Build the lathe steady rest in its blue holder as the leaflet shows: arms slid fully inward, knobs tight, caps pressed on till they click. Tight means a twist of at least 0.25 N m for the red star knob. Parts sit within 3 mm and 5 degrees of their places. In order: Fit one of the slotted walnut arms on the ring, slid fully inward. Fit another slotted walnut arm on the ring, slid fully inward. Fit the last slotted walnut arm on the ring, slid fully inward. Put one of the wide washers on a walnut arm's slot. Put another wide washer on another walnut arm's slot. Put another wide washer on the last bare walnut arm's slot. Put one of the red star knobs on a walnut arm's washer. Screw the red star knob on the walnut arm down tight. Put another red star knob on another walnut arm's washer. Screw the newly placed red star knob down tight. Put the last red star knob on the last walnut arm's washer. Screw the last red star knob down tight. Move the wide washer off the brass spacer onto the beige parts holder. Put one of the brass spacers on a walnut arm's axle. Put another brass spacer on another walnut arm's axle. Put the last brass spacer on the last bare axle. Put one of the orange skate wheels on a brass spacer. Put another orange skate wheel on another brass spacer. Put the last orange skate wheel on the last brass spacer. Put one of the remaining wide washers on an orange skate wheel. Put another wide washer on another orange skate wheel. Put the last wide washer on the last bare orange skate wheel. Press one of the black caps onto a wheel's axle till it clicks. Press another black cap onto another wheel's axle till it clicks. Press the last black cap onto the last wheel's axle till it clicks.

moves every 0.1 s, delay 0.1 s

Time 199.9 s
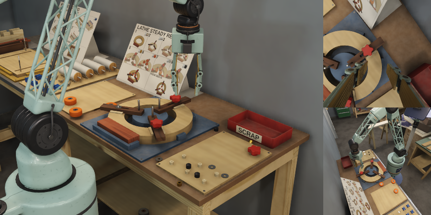C525 R528674656499600501600501501066e456516599

R529504466499481499500
R529504466498481499500
R529505466498482498500
R528505466499482498500
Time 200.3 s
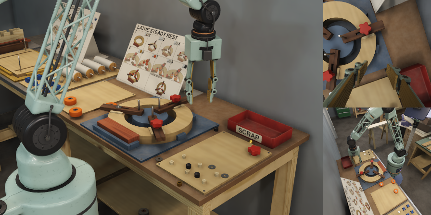C525 R541676641499600501595501530066e463517594

R528505466499481498500
R529505466498481499500
R529505466498481499500
R530504466499481498500
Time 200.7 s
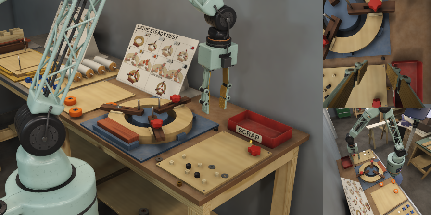C525 R551678628499600501585500553066e469519590

R529505466499481498500
R529505466498482499500
R529505466498482499500
R529505465499481499500
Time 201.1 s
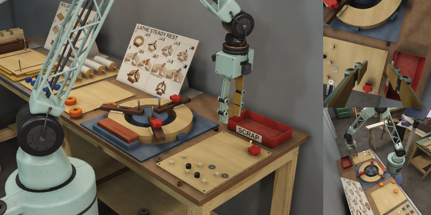C525 R564680613499600501566500575066e477522584

R529504465499481498500
R529505466499481498500
R527505468498482498500
R525504470498484498500
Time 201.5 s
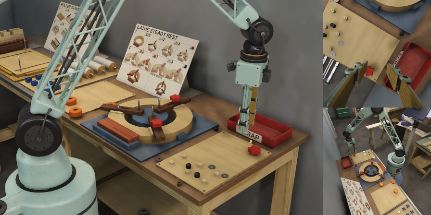C525 R578682596499600502538499593066e488527577

R519503477498488499500
R513503485499492499500
R506502494499496499500
R502500498
